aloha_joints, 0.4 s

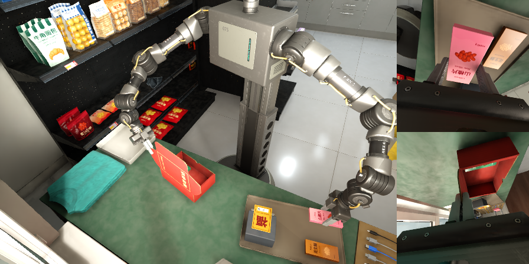R joints 68 20 -95 52 -50 26 28, 604 -119 185, -5 63 -78, -100 -9 0, 2. L joints -23 66 0 72 -59 1 6, 259 640 106, 14 -21 -97, 84 54 1, 57. Torso joints 928. Base. Camera 931 678 1073, -45 -57 -69, -74 67 -6
[-0.393, 1.155, 0.003, 1.255, -1.026, 0.019, 0.098, 0.52, 1.182, 0.357, -1.651, 0.899, -0.866, 0.462, 0.489, 0.02, 0.928, 0.000, 0.000, 0.000]

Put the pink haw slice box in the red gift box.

[-0.436, 1.082, 0.105, 1.610, -1.041, -0.212, 0.502, 0.49, 1.182, 0.358, -1.651, 0.899, -0.866, 0.463, 0.488, 0.00, 0.928, 0.000, 0.000, 0.000]
